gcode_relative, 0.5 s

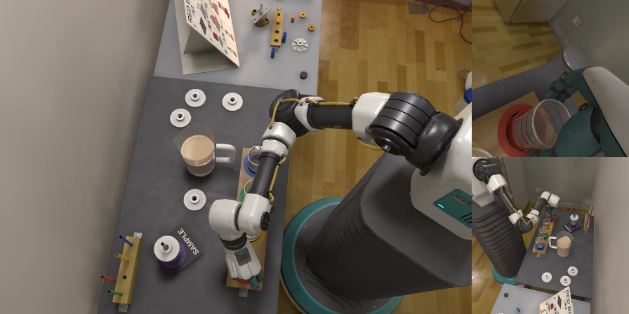R 351 -291 102, 2 -3 -100, 47 88 -2, 67, tips 15 5 125, 24 88 125, 6 88 125, -10 41 64, -22 40 58. Base. Camera 479 -233 1275, -29 -21 -93, -59 80 0

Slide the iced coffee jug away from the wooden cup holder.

G91 G1 X0.0 Y0.0 Z13.3 A0.0 B0.0 C0.0 S67.9
M100 (ring) 0.0 -1.2 1.6
M100 (little) 0.8 -1.0 1.7
